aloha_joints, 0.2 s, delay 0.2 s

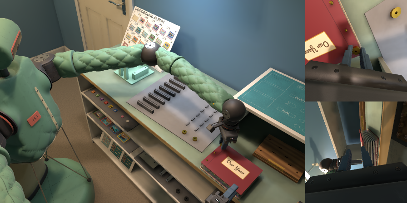R joints 102 41 -123 81 -117 -31 121, 1030 -173 880, 58 81 1, 9 -5 -99, 26. L joints 100 17 -100 61 -79 89 -120, 990 42 879, 0 0 -100, -28 96 0, 21. Torso joints 461. Base. Camera 822 -704 1758, -14 73 -67, 98 20 1
[1.752, 0.290, -1.739, 1.071, -1.371, 1.546, -2.095, 0.19, 1.779, 0.710, -2.155, 1.407, -2.049, -0.538, 2.114, 0.24, 0.461, 0.000, 0.000, 0.000]

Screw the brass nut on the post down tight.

[1.733, 0.292, -1.700, 1.068, -1.405, 1.569, -2.758, 0.33, 1.780, 0.710, -2.155, 1.407, -2.049, -0.538, 2.114, 0.24, 0.461, 0.000, 0.000, 0.000]
